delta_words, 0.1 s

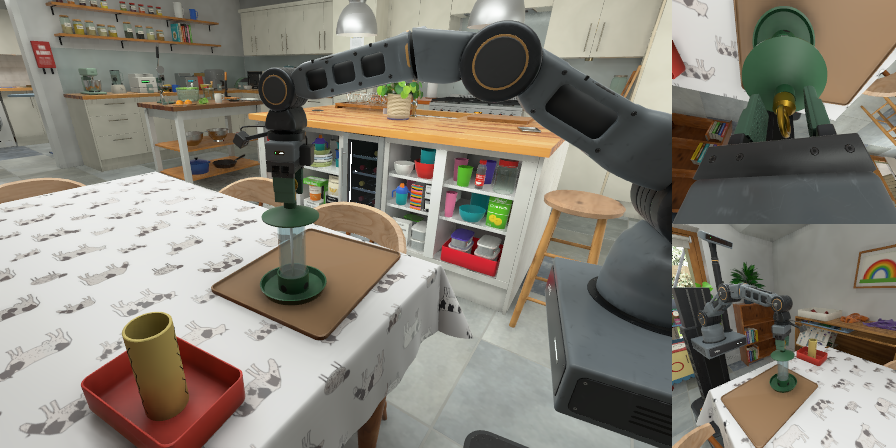R -90 217 653, 0 100 0, 17 0 99, 46. Camera 444, 0 40 92, 100 -1 0

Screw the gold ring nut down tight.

R right 0 ccw 23
